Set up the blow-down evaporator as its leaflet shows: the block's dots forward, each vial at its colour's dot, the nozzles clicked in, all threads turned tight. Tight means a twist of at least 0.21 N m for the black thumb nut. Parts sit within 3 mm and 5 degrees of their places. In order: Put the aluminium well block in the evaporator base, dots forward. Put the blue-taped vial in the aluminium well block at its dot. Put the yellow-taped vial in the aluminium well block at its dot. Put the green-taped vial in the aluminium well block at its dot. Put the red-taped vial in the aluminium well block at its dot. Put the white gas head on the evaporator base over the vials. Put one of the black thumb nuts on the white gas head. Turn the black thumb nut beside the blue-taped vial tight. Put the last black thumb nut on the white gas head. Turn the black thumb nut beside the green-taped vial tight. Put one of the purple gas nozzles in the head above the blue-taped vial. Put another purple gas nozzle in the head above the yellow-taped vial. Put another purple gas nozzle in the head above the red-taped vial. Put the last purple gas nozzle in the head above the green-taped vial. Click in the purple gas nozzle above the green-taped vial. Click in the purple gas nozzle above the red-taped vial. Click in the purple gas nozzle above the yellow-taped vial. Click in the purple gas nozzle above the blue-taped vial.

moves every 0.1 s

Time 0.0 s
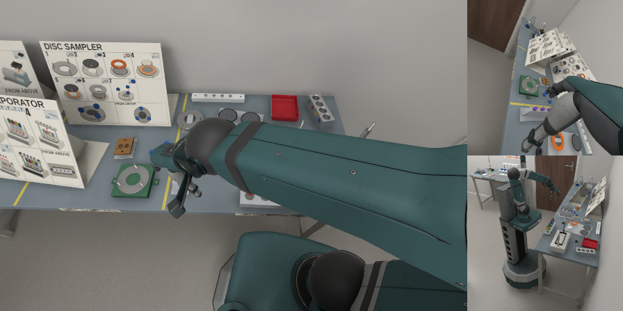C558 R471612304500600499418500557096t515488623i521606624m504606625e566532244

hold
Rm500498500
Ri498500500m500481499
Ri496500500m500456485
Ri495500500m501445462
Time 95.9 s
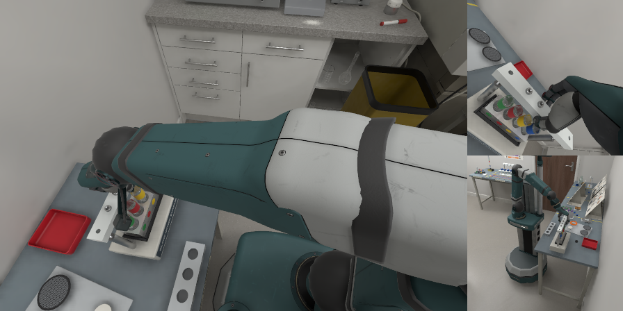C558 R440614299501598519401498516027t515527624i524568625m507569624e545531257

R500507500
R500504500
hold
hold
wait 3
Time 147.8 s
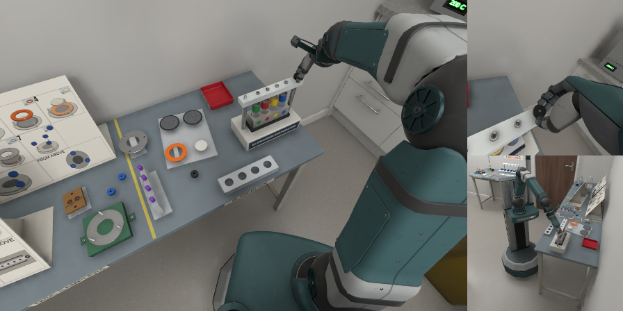C558 R557616401472595514546501589020t509529623i524564626m506562625e555536284

Rt501494500i499505500m500505500
Rt504492501i500508500m500510501
Rt504495501i500505500
hold
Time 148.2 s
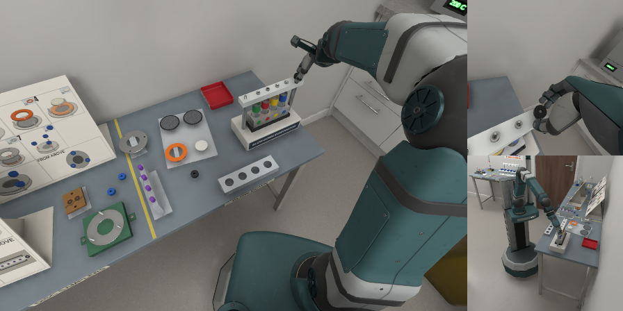C558 R557616401472595514546500589035t513521624i524572626m506571625e555536284

Rt502500500m500501500
hold
R500500500500499499500
R500500500500497498500
R499500500500495496500
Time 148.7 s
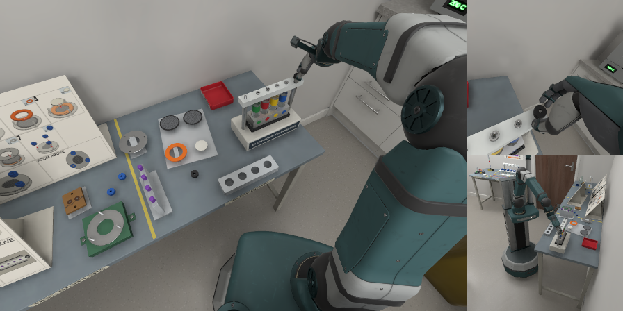C558 R557616401473595514544500590036t514521624i524572626m506572625e555536284

R499499500500491493500
R499499501500488490500
R499500501499487489500
R498500500499487489500
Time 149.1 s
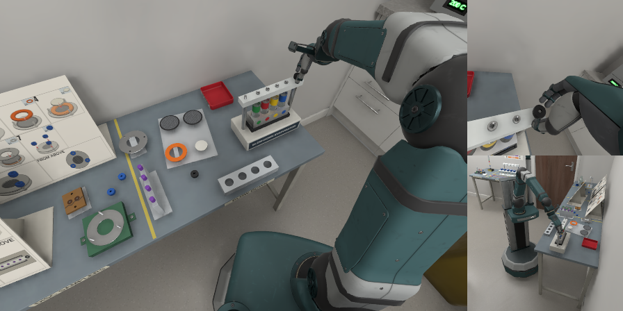C558 R557616401483598510530495595036t515521624i524572626m506572625e555537284

R498500500499487489500
R498500500500486489500
R498500500500486489500
R498500500500486489500
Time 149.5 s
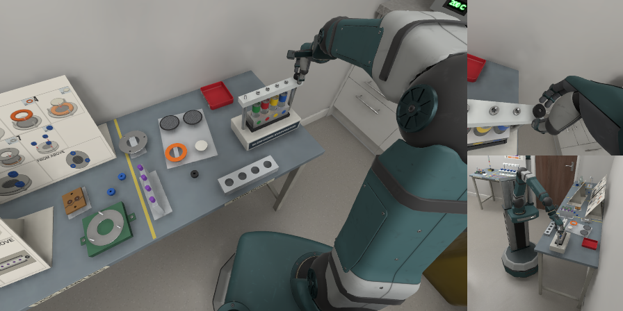C558 R557616401498600508509492599036t515521624i524572626m506572625e554537285

R498499500500487489500
R498500500499487489500
R499500500499486489500
R499500500500486489500
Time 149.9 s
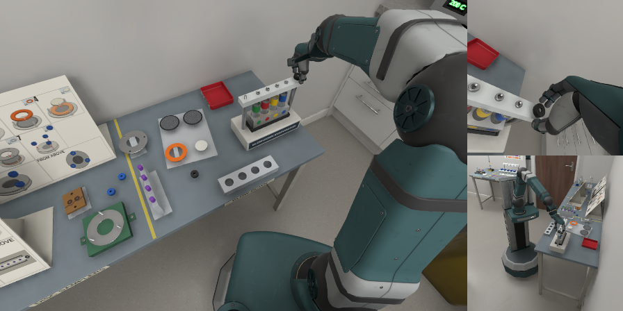C558 R556616401513599508488494599036t515521624i524572626m506572625e554537285

R498500499500487489500
R498500499500487489500
R498501500500487489500
R499501500500487490500
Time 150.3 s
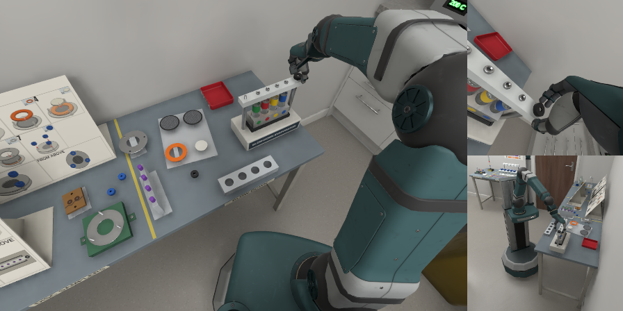C558 R556616401526596512468497595036t515521624i524572626m506572625e553537285

R499500499500490492500
R499499499500493495500
R500500500500497497500
R500500500500499499500
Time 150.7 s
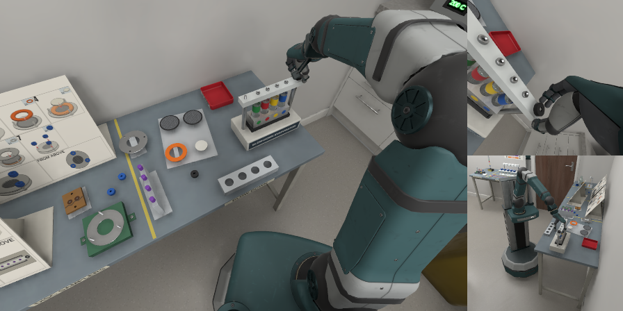C558 R556616401533593516457500590036t515521624i524572626m506572625e553537285

R500500500
Rt501506500i500494500m500494500
Rt501504500i500498500m500498500
Rt502517496i499492498m500492497
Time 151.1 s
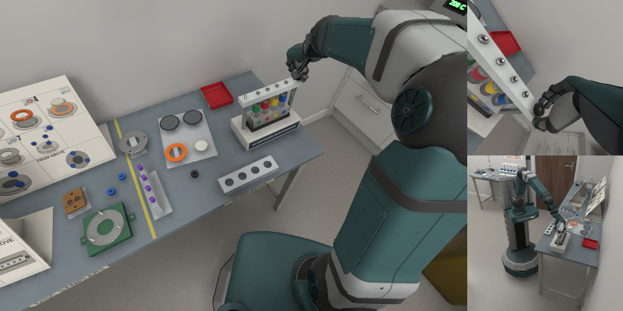C558 R556616401533593516457500590029t515525624i524569625m506569625e553537285

Rt500504500i500494500m500495500
Ri500501500
Rt499495501i500501500m500498501
Rt500504499i499495499m500498499
Rt502521493i498486497m500491496
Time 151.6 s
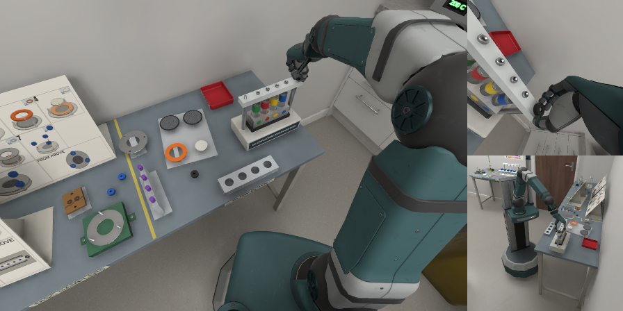C558 R556616401533593516457500590023t515527624i524568625m506564625e553537285

Rt504535486i497480494m499485493
Rt504535485i497480493m499485493
Rt503527489i498483494m500489495
R500500500t503525490i498484495m501492496
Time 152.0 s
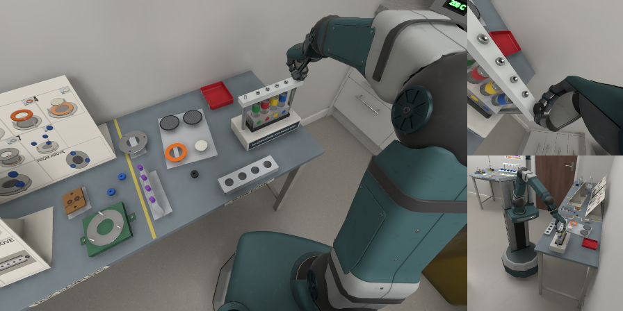C558 R556616401533593516457500590017t515531624i524566625m506560623e553537285

Rt503529487i498482493m500491496
Rt504532485i497480493m500490496
Rt504535482i497478491m500488494
Rt503527488i498483494m500491496
Rt501510497i499494499m500497499
Rt500499500i500501500m500502501
Rt500497500i499503500m500505501
Rt500495500i500505500m500507501
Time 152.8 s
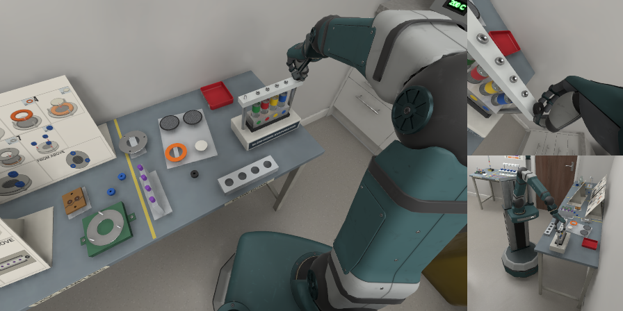C558 R556616401533593516457500591020t516529624i524569626m506559622e553537285

Rt499491500i500507499m500513502
Ri500504500m501515503
Rt500495501i500501500m501510502
Rt500499501i500498500m501502501
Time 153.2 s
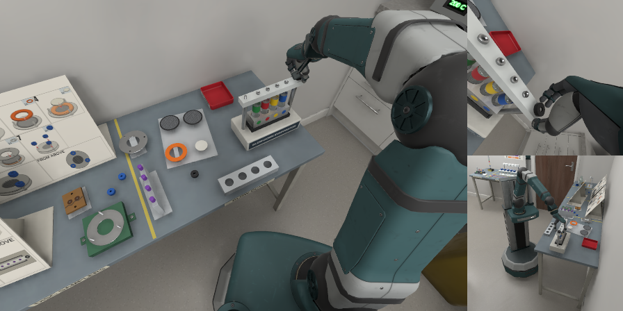C558 R556616401533593516457500590038t515521624i524574625m506574625e553537285

hold
R499500499t500507500i500494500m500495500
Rt500511500i500489500m500488500
Rt500504499i500499500m500499500
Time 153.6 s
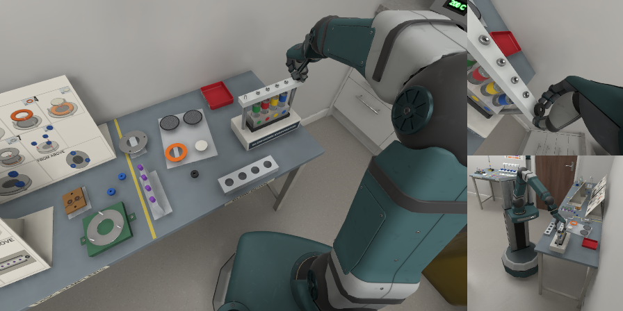C558 R556616401533593516457500590024t515528625i524567626m507566625e553537285

Rt501512496i499495498m500495498
Rt502521492i498490496m499493496
Rt503527490i498486496m499488495
Ri498486496
Rt503526490i498485495m500490496
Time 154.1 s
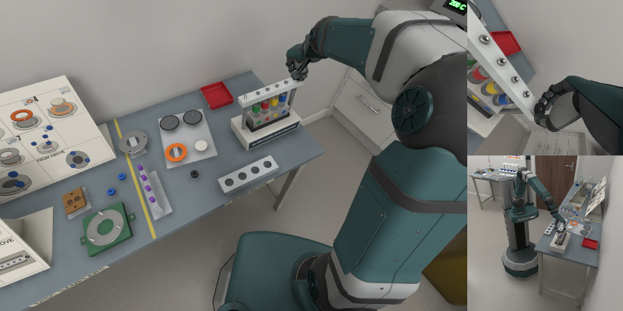C558 R556616401533593516457500590019t515532623i524567625m506564623e553537285

Rt502523491i498486496m500492497
Rt502517494i499489497m500495498
hold
R500499500500501501500
R500499501498505505500
R501499501496511509500
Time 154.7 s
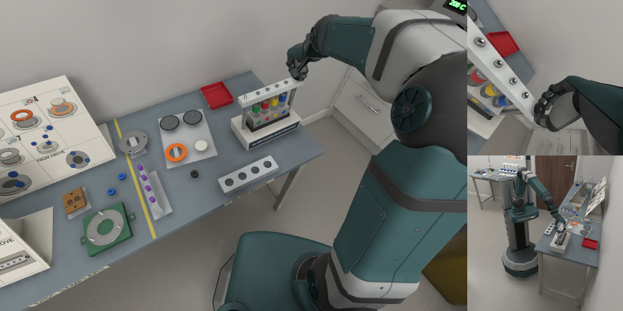C558 R556616401530595512462500593019t515531623i524567625m506564624e553537285

R501499501496513511500t502519493i498488497m500493498
R501499501497514511500t503522492i498487497m500492498
R501499501498514510500t505525490i497486496m499490496
R502499501498514510500t506527490m499489496
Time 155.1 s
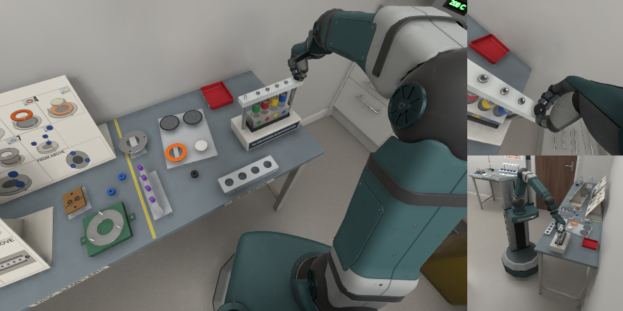C558 R556616401516599503482500598018t511532623i524565625m506564624e554538287

R502499501498514510500t508527490
R502499501499514510500
R502499501500514510500
R502499500500514510500t512527489
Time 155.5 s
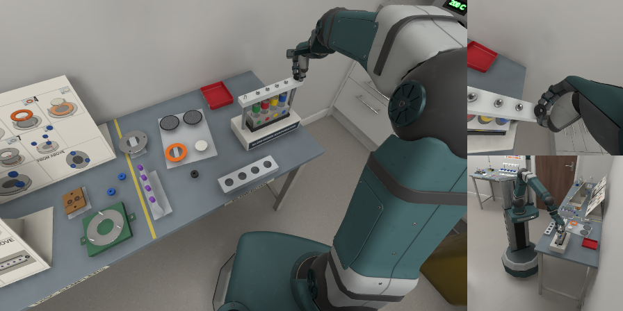C558 R556616401502600500502500600017t508532623i524565625m506564624e554538288

R503499500501514510500
R503499500501515510500
R502499500502515510500t515526489i497487495
R502499500502514510500
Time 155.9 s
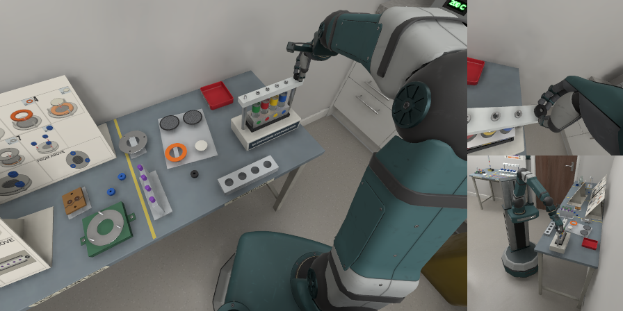C558 R556616401488599503522500598016t506533622i524564625m506564624e554538287

R503499500503514510500t518526490
R503500500503514510500
R502500499504515511500t520526489i497486495
R502500499505514510500
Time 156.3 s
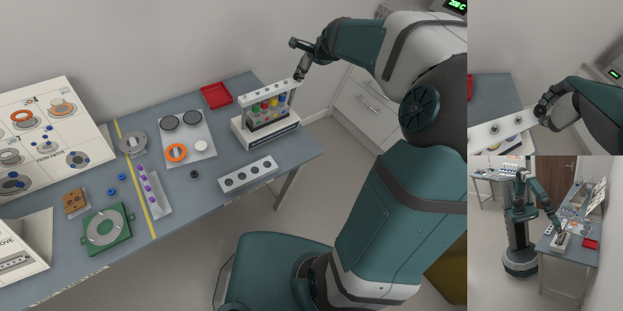C558 R556616401475596511541500591015t506534622i523565625m506563624e554537285

R501500500503509506500
Rt521525490m499490496
hold
R499499502501500500500t522525489i498484494
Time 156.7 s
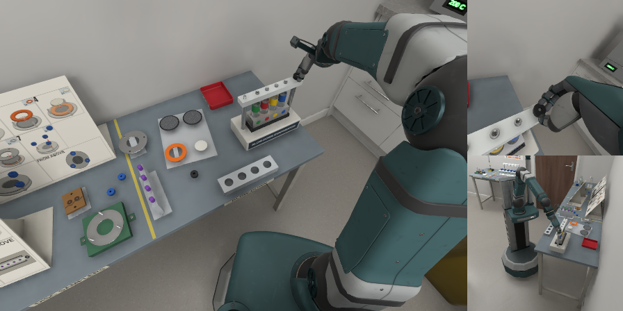C558 R556616401472595514545501589013t507535622i523566625m505561623e554536284

hold
hold
hold
R499500501t514518494i497487496m500495498
Rt505506499i499495499m500499500
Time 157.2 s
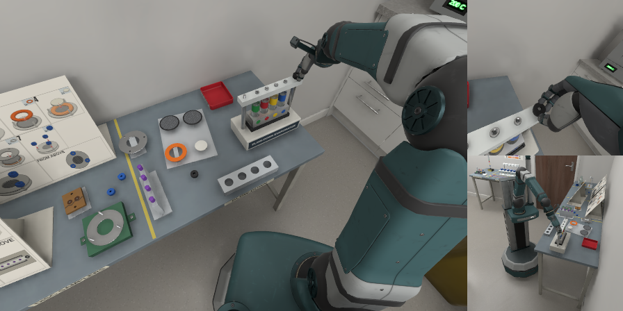C558 R556616401472595514545500589013t508536622i525567625m505560623e554536284

Rt500499500i500501500m500502500
Rt501497500i500503500m500504500
Rt502495500i500505500m500506500
Rt506489501i500507500m501511501
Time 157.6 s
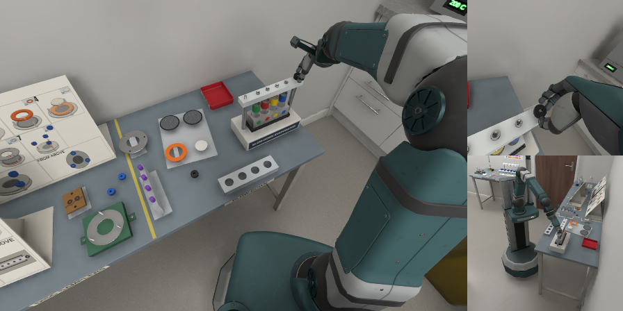C558 R556616401472595515546500589023t506530622i525570625m505566623e555536283

R499500501500500500500t510488502i499503500m502511502
R500500500t509490502m501505502
Rt504497501
R500500500500497498500
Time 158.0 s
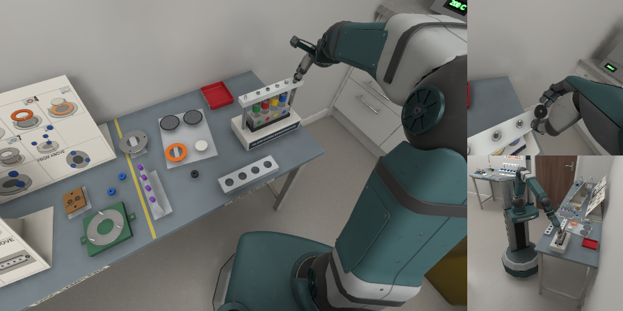C558 R556616401472595514545500589038t516520624i524572625m506573625e555536284

R500500500499494495500
R499500501498490492500
R498499501498487490500
R497500501498485489500
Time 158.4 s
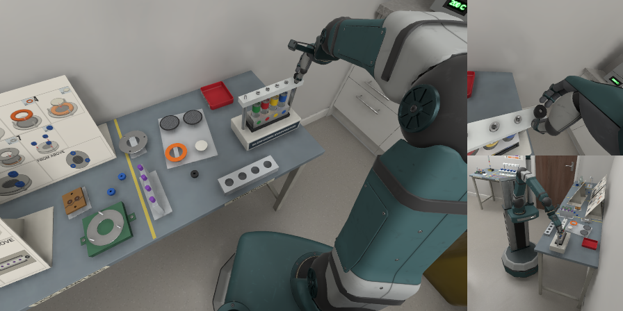C558 R556616401482598509531497595037t515521624i524572625m506572625e555537285

R498500501498485489500
R498500501498485489500
R498500500498485489500
R497499500499485489500
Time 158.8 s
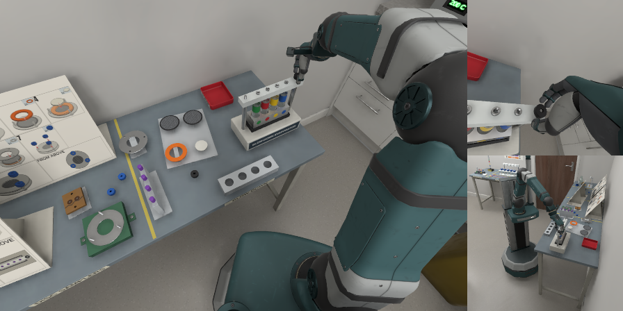C558 R556616401497600504509497600037t515521624i524572625m506572625e554537286

R497499501499485489500
R498500501498485489500
R498501500498486490500
R498500500499489492500
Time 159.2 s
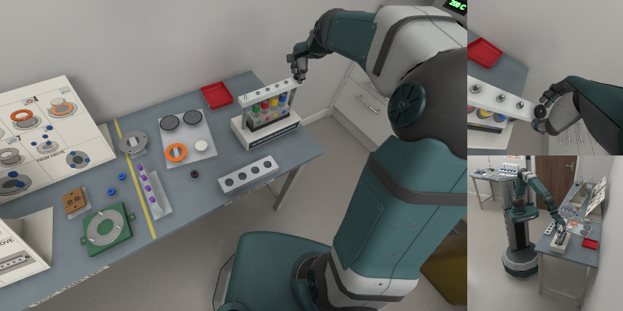C558 R555616401512599503487499599037t515521624i524572625m506572625e554538287

R499500500499492494500
hold
R500500500500499499500
hold
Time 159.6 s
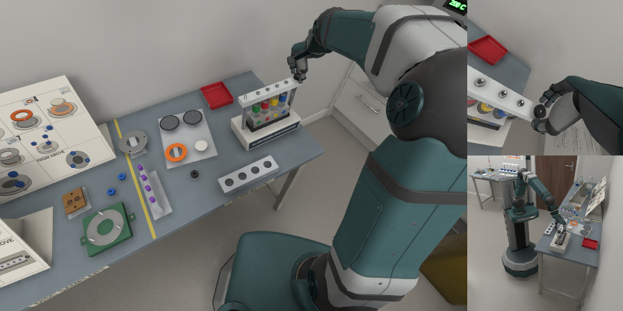C558 R556616401516599503482500598037t515521624i524572625m506572625e554538288

R499500500500500500500
hold
R500500500
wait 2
R500500499
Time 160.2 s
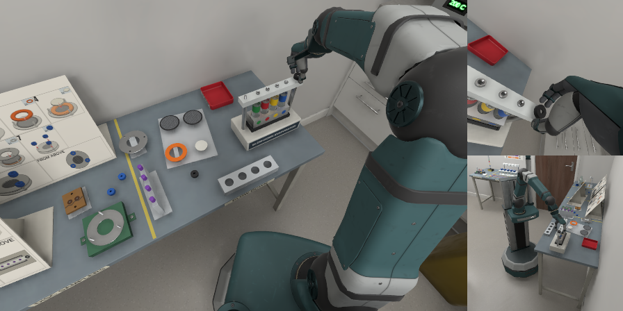C558 R555616401516599503482500598037t515521624i524572625m506572625e554538288

R500500498t500505501i500495500m500494500
Rt500503501i500497501m500497500
Rt500510498i500495499m500495498
Rt500504500i500496500m500495500
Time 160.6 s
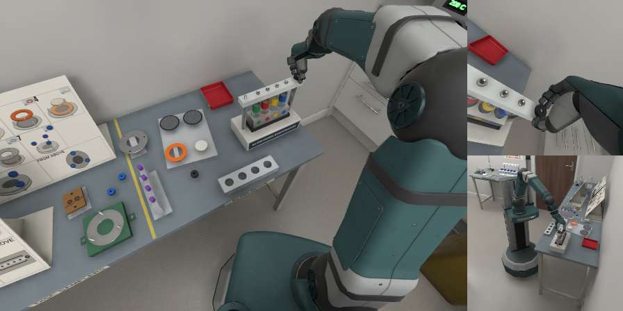C558 R555616401516599503482500598028t516525624i524569626m506568625e554538287

Rt500504500i500494500
Rt500497501m500500501
Rt501510497i499496498m500496498
Rt502524491i498490496m500490495
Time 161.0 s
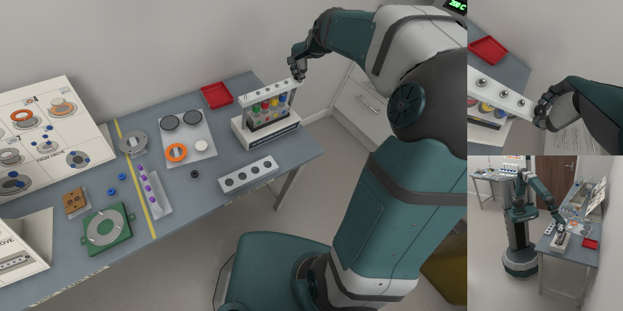C558 R555616401516599503482500598023t516528624i524565626m506566625e554538287

Rt504535484i498483493m499483492
Rt502527489i498486495m499487494
Rt501522492i498488496m500489495
Rm500489496
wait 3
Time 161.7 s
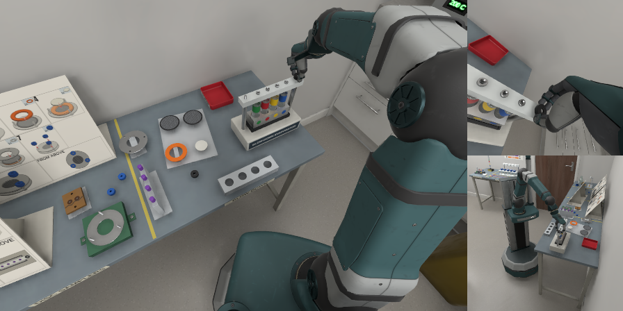C558 R555616401516599503482500598020t516530623i523565625m506565625e554538287

R501499500500504503500
R501499501499508506500
R502499501499510507500
R503499501500511507500
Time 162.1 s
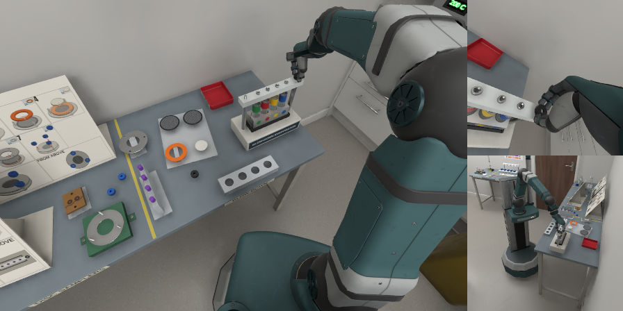C558 R555616401508600500493500600020t515530623i523564625m506565625e554538288

R503499500500511508500t502526490i499488496m500487494
R503499500500511507500t504529488i498486495m500485493
R504499500500511507500t505532485i498485494m499483492
R504499500501511507500t506532486
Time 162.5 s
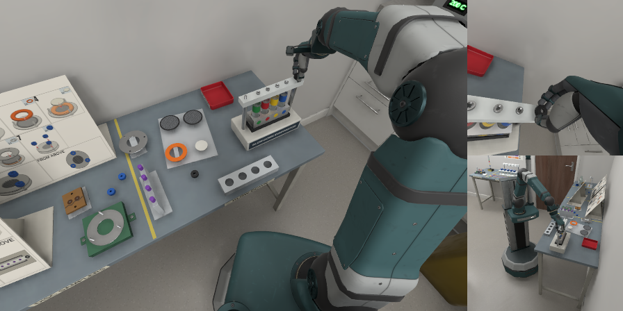C558 R556616401497600500508500600018t513531623i524563624m505565624e554538287

R504499500501511507500
R504499500501510507500
R503499500501507504500
R503499500501503502500
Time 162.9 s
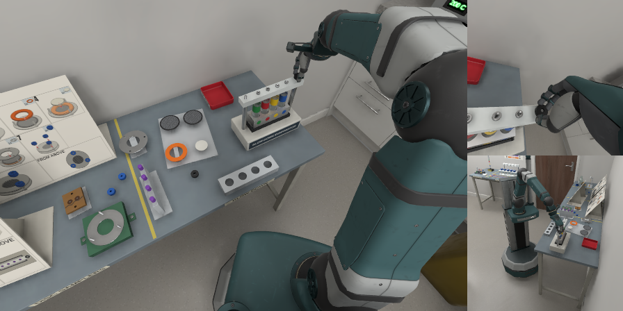C558 R556616401490599502519500598017t512531623i525563624m505564624e555538287

hold
Rt509532486i496485495m501485494
R503499500500501501500
R503499500501505503500
R504500500502508506500
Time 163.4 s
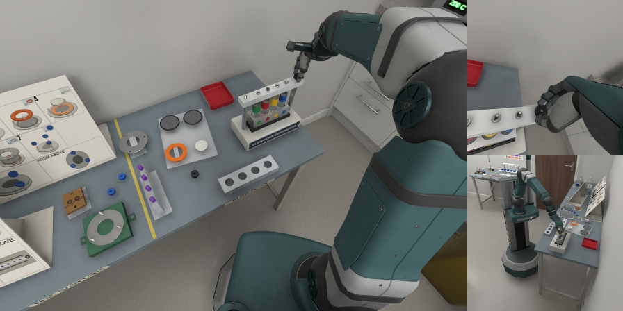C558 R556616401487599503523500597018t512531623i524563625m506564624e555537286

R504500499502510507500t510532485
R504500499502511508500
R505500499503511508500
R505500498503511508500
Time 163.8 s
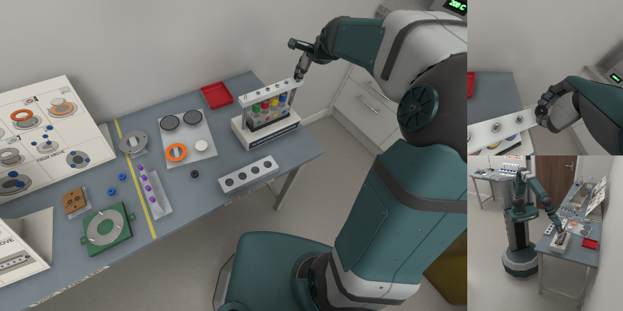C558 R556616401477597509537500593018t510532623i524563625m507565624e555537285

R505500498503511508500t513531486i497484494m499484493
R506500498503510508500
R505500498502507505500
R505500499t515530487i496484493
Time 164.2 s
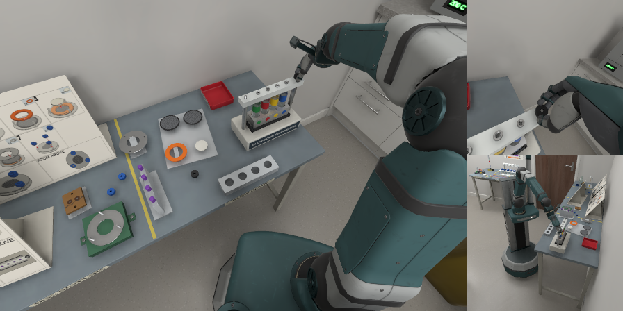C558 R556616401471594515546500589017t509532622i525563625m507565624e555536283

hold
Rt517529487
Rt513523491i497488495m499488495
Rt505508498i499496499m500496499
Rt499499500i500501500m500501500
Rt499497500i500502500m500503500
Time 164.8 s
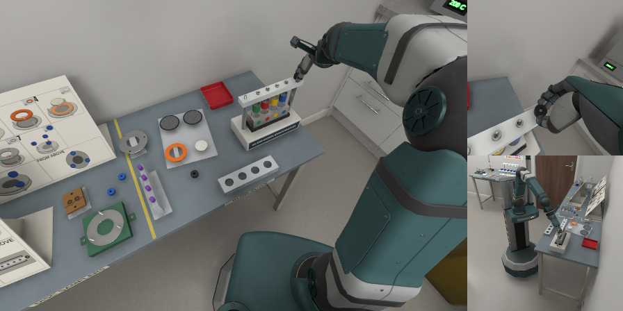C558 R556616401471594515547500588020t510530623i525565625m507565624e555536283

Rt499496500i500504500m500505500
Rt502490501i499508500m500509501
Rt504491501m500505501
Rt505494501i499504500
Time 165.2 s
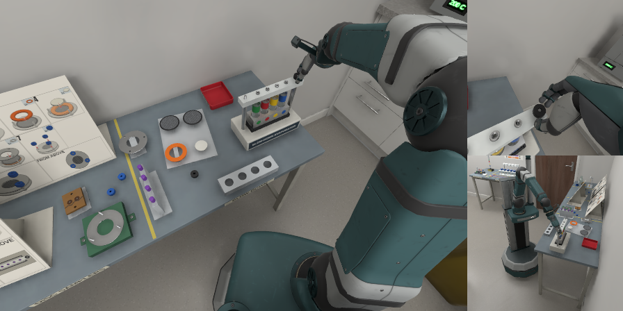C558 R557616401471594515547500588036t511522624i525572625m507573625e555536283

hold
hold
R500499500
R500492500
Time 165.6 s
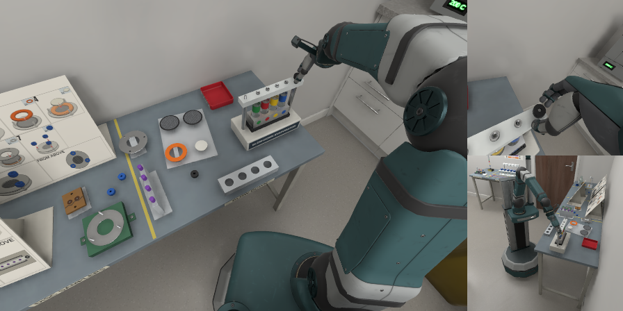C558 R557616400471594515548500588038t514520624i524573625m507573625e555536283

R499483499t501497500i500503500m500504500
R492476496500498499500
R483474492500494498500
R470482484500490496500
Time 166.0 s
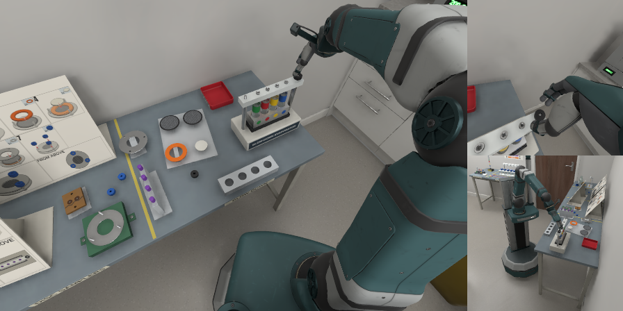C558 R552606398472595514543499591044t515517624i524576625m507577625e554535279

R459493477499485495500
R455499473499483494500
R455500471499483494500
R456500469500483494500
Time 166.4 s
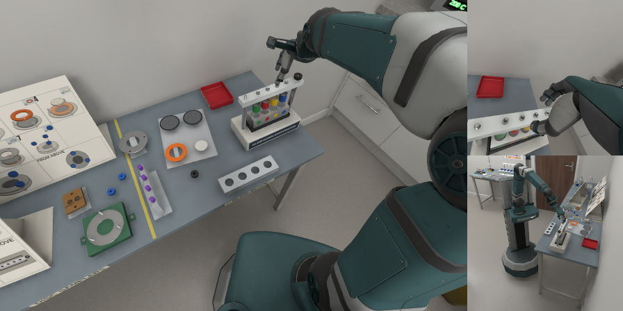C558 R535606386478597507520497598045t515517624i524576625m507577625e551532270

R457500468500482494500
R459500467500482494500
R461501466500483494500
R463504466500483494500
